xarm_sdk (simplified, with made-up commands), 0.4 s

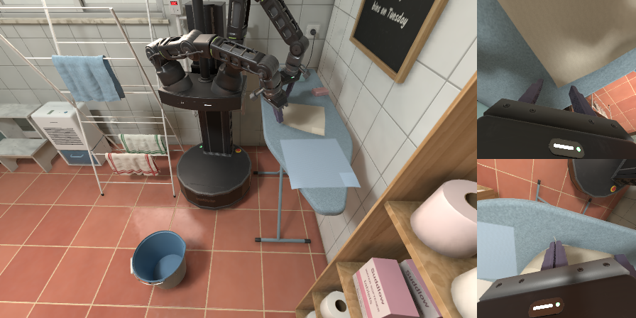R 309 432 917, -20 28 -94, -80 -60 0, 2. L 101 437 916, -17 -15 -97, 68 -74 0, 64. Camera 1143 380 1467, -71 -11 -70, -16 99 -1
right.set_servo_cartesian([308.8, 431.9, 916.7, -179.7, 20.3, -53.4])
right.set_gripper_position(13)
left.set_servo_cartesian([100.6, 436.6, 916.5, -180.0, 13.2, 42.5])
left.set_gripper_position(491)

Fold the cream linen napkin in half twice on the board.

right.set_servo_cartesian([308.9, 432.0, 916.8, -179.8, 20.3, -53.4])
right.set_gripper_position(22)
left.set_servo_cartesian([103.2, 433.8, 914.7, -180.0, 13.7, 43.1])
